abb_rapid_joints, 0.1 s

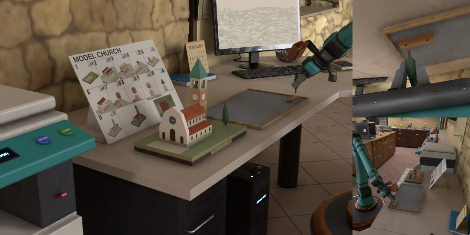R joints 75 -13 135 51 35 -79, 286 -471 74, 55 -36 -75, 55 84 0, 19. Camera 693 1395 535, 4 -95 -31, -100 -4 -1
MoveAbsJ [75.3,-12.6,135.2,50.5,35.1,-78.9], vmax, fine, tool0;
g_MoveTo 19.1;

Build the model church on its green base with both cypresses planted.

MoveAbsJ [69.5,-16.7,135.4,42.7,34.6,-66.4], vmax, fine, tool0;
g_MoveTo 9.3;
